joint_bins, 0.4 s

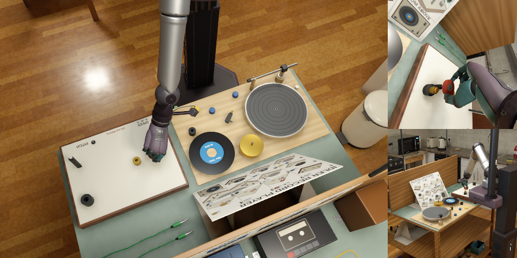R joints 30 68 4 75 52 -9 -82, 640 -323 125, -5 -37 -93, 99 -15 0, 24, tips 15 19 124, 15 70 125, 6 45 62, -10 42 56, -22 41 51. Torso joints 908. Base. Camera 1055 -263 1161, -42 8 -91, 20 98 0

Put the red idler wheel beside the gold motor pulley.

129 130 132 127 129 125 124 22 128 128 128 128 128 128 128 128 128 128 128 128 128 128 128 128 128 128 128
